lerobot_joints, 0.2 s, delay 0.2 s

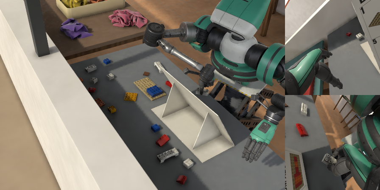R joints 116 26 -106 130 -54 88 67, 231 -75 66, 0 0 -100, -87 -50 0, 12, tips 15 30 124, 15 69 125, 7 44 66, -10 41 59, -21 40 54. L joints 13 64 22 127 62 -88 24, 473 364 148, 0 0 -100, -100 0 0, 96, tips 15 12 123, 21 -106 124, 4 -106 125, -13 -107 122, -28 -104 102. Torso joints 150. Base. Camera 1455 725 1189, -54 -56 -63, -72 70 0
{"right_j1.pos": 116.4, "right_j2.pos": 26.4, "right_j3.pos": -106.4, "right_j4.pos": 130.2, "right_j5.pos": -53.7, "right_j6.pos": 88.3, "right_j7.pos": 66.7, "right_grip.pos": 12, "right_thumb_x.pos": 15.1, "right_thumb_y.pos": 29.9, "right_thumb_z.pos": 123.6, "right_index_x.pos": 14.6, "right_index_y.pos": 69.4, "right_index_z.pos": 124.9, "right_middle_x.pos": 6.8, "right_middle_y.pos": 43.9, "right_middle_z.pos": 66.3, "right_ring_x.pos": -9.6, "right_ring_y.pos": 40.6, "right_ring_z.pos": 58.7, "right_little_x.pos": -21.2, "right_little_y.pos": 39.6, "right_little_z.pos": 53.6, "left_j1.pos": 13.0, "left_j2.pos": 63.6, "left_j3.pos": 22.3, "left_j4.pos": 127.3, "left_j5.pos": 62.1, "left_j6.pos": -88.0, "left_j7.pos": 24.0, "left_grip.pos": 100, "left_thumb_x.pos": 15.1, "left_thumb_y.pos": 12.0, "left_thumb_z.pos": 123.1, "left_index_x.pos": 21.1, "left_index_y.pos": -105.6, "left_index_z.pos": 124.2, "left_middle_x.pos": 4.0, "left_middle_y.pos": -106.2, "left_middle_z.pos": 125.3, "left_ring_x.pos": -12.5, "left_ring_y.pos": -106.9, "left_ring_z.pos": 121.5, "left_little_x.pos": -28.1, "left_little_y.pos": -104.4, "left_little_z.pos": 102.2, "t1.pos": 150.1, "forward.pos": 0.0, "left.pos": 0.0, "turn_left.pos": 0.0}

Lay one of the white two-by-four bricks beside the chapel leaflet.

{"right_j1.pos": 120.5, "right_j2.pos": 57.3, "right_j3.pos": -110.8, "right_j4.pos": 139.7, "right_j5.pos": -51.9, "right_j6.pos": 84.2, "right_j7.pos": 79.0, "right_grip.pos": 0, "right_thumb_x.pos": 20.2, "right_thumb_y.pos": 70.7, "right_thumb_z.pos": 102.6, "right_index_x.pos": 23.6, "right_index_y.pos": 25.1, "right_index_z.pos": 101.9, "right_middle_x.pos": 6.8, "right_middle_y.pos": 44.9, "right_middle_z.pos": 63.2, "right_ring_x.pos": -10.6, "right_ring_y.pos": 42.1, "right_ring_z.pos": 55.8, "right_little_x.pos": -21.2, "right_little_y.pos": 40.6, "right_little_z.pos": 51.6, "left_j1.pos": 13.1, "left_j2.pos": 63.7, "left_j3.pos": 22.3, "left_j4.pos": 127.4, "left_j5.pos": 62.0, "left_j6.pos": -88.1, "left_j7.pos": 24.0, "left_grip.pos": 100, "left_thumb_x.pos": 15.0, "left_thumb_y.pos": 12.0, "left_thumb_z.pos": 123.1, "left_index_x.pos": 21.1, "left_index_y.pos": -105.6, "left_index_z.pos": 124.2, "left_middle_x.pos": 4.0, "left_middle_y.pos": -106.2, "left_middle_z.pos": 125.3, "left_ring_x.pos": -12.6, "left_ring_y.pos": -106.9, "left_ring_z.pos": 121.5, "left_little_x.pos": -28.1, "left_little_y.pos": -104.4, "left_little_z.pos": 102.2, "t1.pos": 150.0, "forward.pos": 0.0, "left.pos": 0.0, "turn_left.pos": 0.0}
